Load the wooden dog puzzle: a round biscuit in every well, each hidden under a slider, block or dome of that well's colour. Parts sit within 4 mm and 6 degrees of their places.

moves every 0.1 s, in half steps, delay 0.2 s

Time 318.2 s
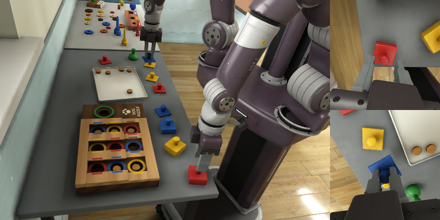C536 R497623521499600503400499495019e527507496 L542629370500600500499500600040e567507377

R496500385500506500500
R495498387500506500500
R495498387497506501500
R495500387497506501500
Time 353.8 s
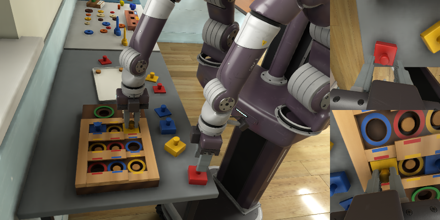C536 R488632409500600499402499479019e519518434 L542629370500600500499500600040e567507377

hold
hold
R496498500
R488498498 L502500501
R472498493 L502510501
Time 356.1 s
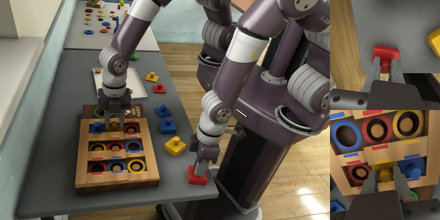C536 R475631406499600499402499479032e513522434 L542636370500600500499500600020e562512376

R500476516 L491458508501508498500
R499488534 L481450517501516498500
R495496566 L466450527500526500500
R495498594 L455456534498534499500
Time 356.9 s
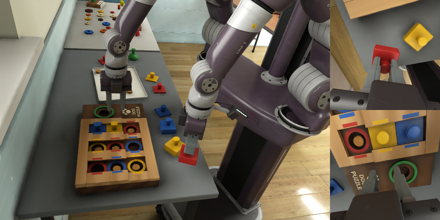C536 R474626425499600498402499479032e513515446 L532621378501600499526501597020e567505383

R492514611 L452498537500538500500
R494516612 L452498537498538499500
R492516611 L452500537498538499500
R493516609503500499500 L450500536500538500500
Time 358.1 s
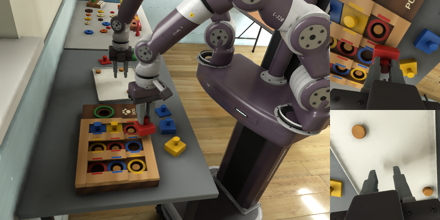C536 R468637498500600499402500479032e505522486 L498620402503600495590500543020e549518397

R495504578 L476508518499520502500
R497500549 L488504509499510502500
R499498522 L496500502
hold
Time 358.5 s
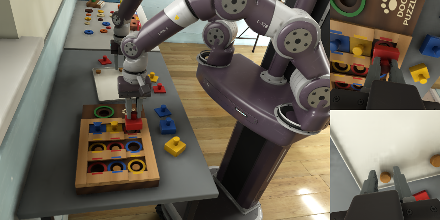C536 R466639519500600499402500479032e505527498 L490622408502600493598499522020e544524401

hold
R503498499
L503498499
hold
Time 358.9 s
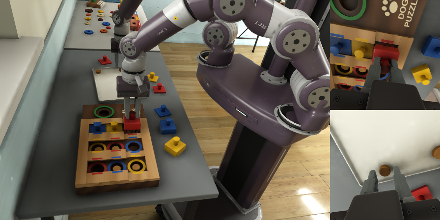C536 R466639522500600500402500479032e505528500 L489622409502600493598500520020e544525401

L504498498
R504496498 L505498496
hold
hold
hold
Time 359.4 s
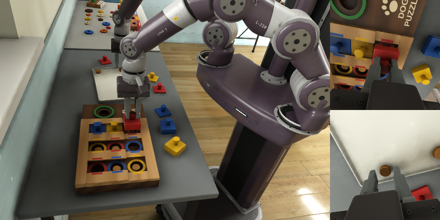C536 R466639522500600500402500479032e505528500 L489622408502600493598500520020e544525401

hold
L503502499502500501500
L504508500501502503500
L502508501
L499508502
L499508502
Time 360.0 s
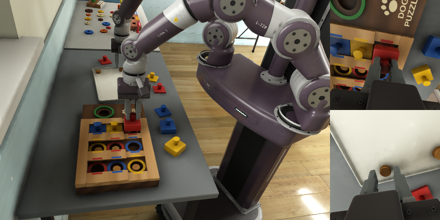C536 R466639521500600500402500479032e505528500 L490624408501600493598501520020e544525401

L501508503
R501502498 L502506501503500502500
R503506499 L504504498506500501500
R503508499 L505504496506500501500
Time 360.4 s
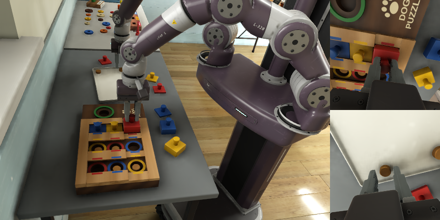C536 R466639522500600500402500479032e505528500 L489626409500600494598501520020e543526401

R503508499 L504504498508500502500
R503508499 L504502498506500501500
R503504499 L502500497504500500500
hold
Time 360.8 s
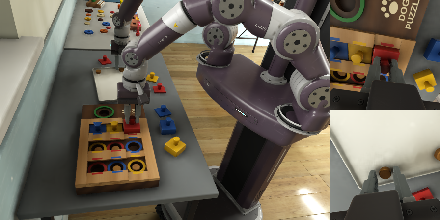C536 R466641521500600500402500479032e504529500 L489627409499600499598501520020e543526400

L503498499
R503498499500500500487 L503498499500498500513
hold
hold
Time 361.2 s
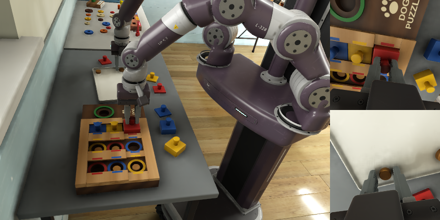C536 R466642521500600500402500479032e504530500 L489627408499600500598500520020e543526399

L503498499
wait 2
R502494501
R503486499 L503496499
R501466498 L503490499
R502446497 L503486499
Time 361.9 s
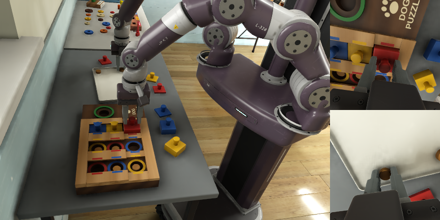C536 R466642522500600500402500479023e504530500 L489627408500600500598500520033e543526399

R505426487 L504480498
R509416473 L505476496
R512420450 L508474493
R515432428 L514474487
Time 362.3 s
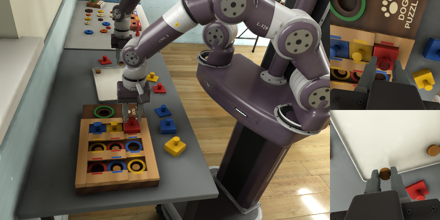C536 R466631520500600500402500479023e508522497 L489625408500600500598500520033e544525399

R521454411 L521472480
R524476396 L529474473
R525490390 L536478465
R525496390 L543484457
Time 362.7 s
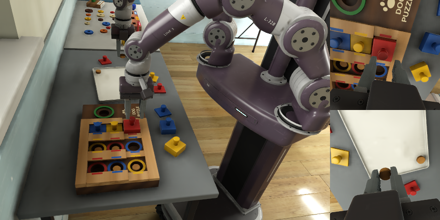C536 R469617506500600501402500480023e515511487 L492619405499600500598500521033e547520397

R524498392 L547490453
R525498390 L548494451
R525498390 L549498450
R525500390 L550500448
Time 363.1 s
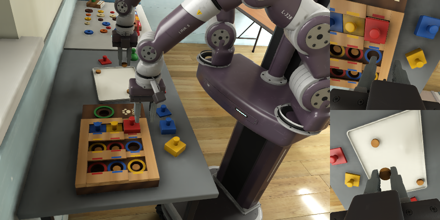C536 R474616483500600501402500479023e519506475 L500616397499600501598501520033e553513392

R525500390 L552500449
R525500390 L551500451
R524498392 L551500451
R524498392 L549500450
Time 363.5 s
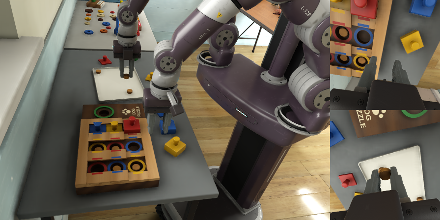C536 R479616459500600500402500479023e522505464 L511616386499600501598501520033e559508386

R525500390499500502500 L549500450
R525500390 L549500450
R525500390 L549500450
R524500389 L549500450
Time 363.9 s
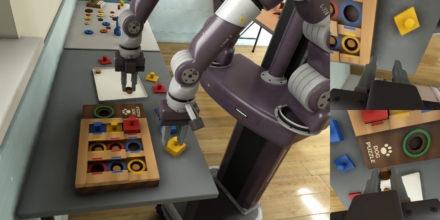C536 R483616435499600501402499480023e524505453 L521616375499600501598501520033e565505381

R523504391 L549502450
R524510392 L550502452
R523526398 L547500453
R521542411 L544500456
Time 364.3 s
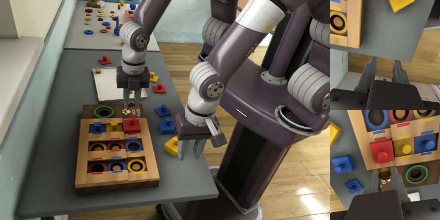C536 R488616412499600501402499480023e525508441 L532617364499600501598501520033e571503376

R515556433 L537500463
R510562455 L530500471
R507558476 L522500478
R505546491 L515500486
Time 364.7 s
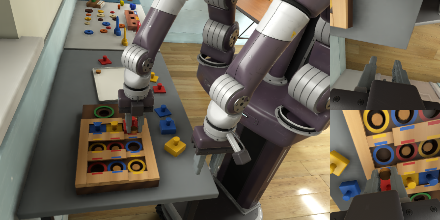C536 R492625393499600500402499479023e524517428 L542617354499600501598501520033e576502371

R503528499 L508498493
R502514501 L505498498
R501506503
R499504502500500500510
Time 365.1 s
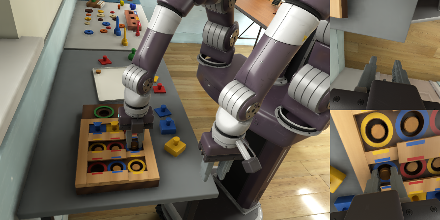C536 R493635389499600500402499479023e522524423 L545618350499600500598500520033e577502370

R500502500500500500505
R502500501
hold
hold
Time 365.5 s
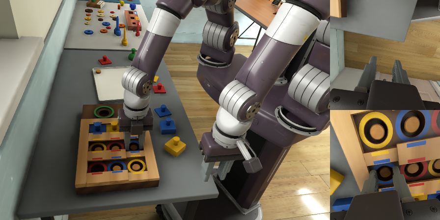C536 R493636389499600500402499480028e521525422 L545618350500600500598500520033e577502369

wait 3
R501500503 L498498503
R500500504
hold
hold
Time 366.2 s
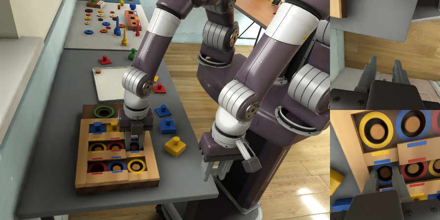C536 R493636389499600500402499479028e521525422 L545618351500600500598500520033e577502370

hold
R502492501
R502484501
R502466501
R502446505500502500500
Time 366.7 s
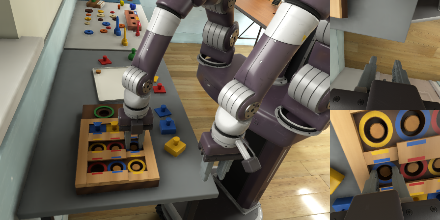C536 R493635390499600499402499480028e521524423 L545618351500600500598500520033e577502370

R502434524
R504434546500504500512
R507450573500508500500
R508470594501510498500
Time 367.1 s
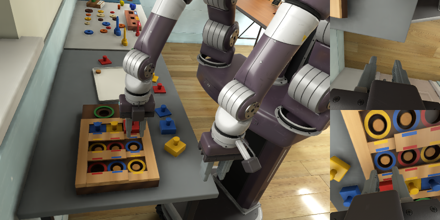C536 R493624393499600499402499481030e524517427 L545618351500600500598500520033e577502370

R510488604501510498500
R510500609503510499500
R510508609503510499500
R511512610502512501500
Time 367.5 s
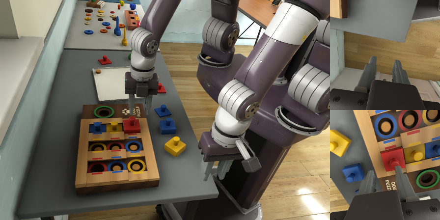C536 R495618413499600499401499488040e528508440 L545618351500600500598500520033e577502370

R511516610502512501500
R511518610503510499500
R512518608503510499500
R512520608503512499500
